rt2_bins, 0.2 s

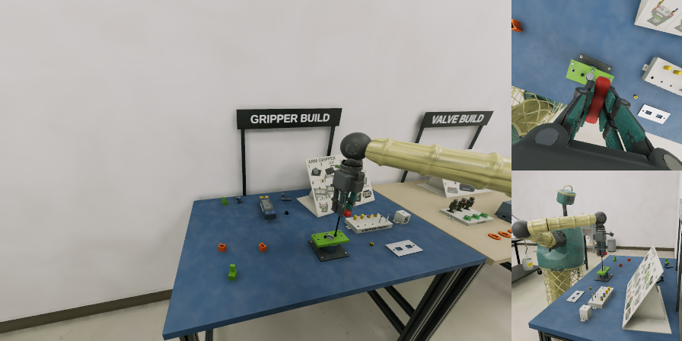R 648 -330 191, -1 0 -100, 26 -97 0, 19. Base. Camera 143 -4 559, 92 -3 -39, -3 -100 0

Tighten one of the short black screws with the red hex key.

0 127 127 125 128 128 128 255 128 128 128
